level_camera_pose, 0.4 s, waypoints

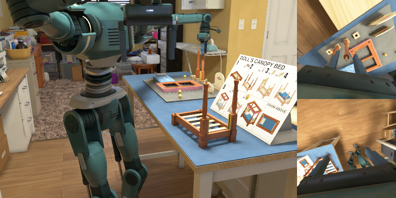R -2 101 679, 0 100 0, -98 0 -22, 110. L 353 243 1760, 0 100 0, -49 0 -87, 42. Base. Camera 462, 0 30 95, 100 1 0
R499525420500600500402500478110 L588561690500600500451500413042 B500500500

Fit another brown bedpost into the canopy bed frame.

L588571690500600500451500413042
